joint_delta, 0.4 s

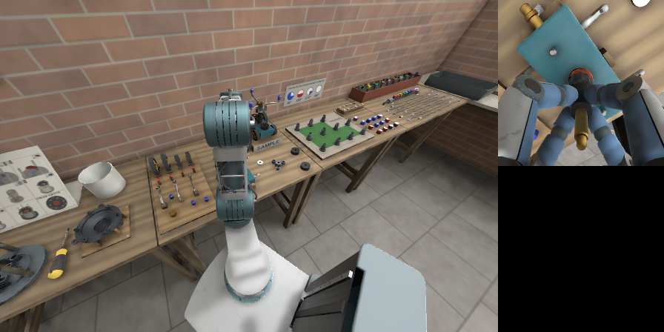R joints 40 11 -1 117 1 64 147, 377 -344 1005, -1 0 -100, -95 32 0, 17, tips 0 -18 155, 18 0 156, 0 18 156, -18 0 156. Torso joints 585. Base. Head -54 46. Camera -13 97 1557, 40 -56 -72, -81 -59 0

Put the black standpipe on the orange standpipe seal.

R503498498498495504487517t500490501i511500500m500510501r490500501 B500500500
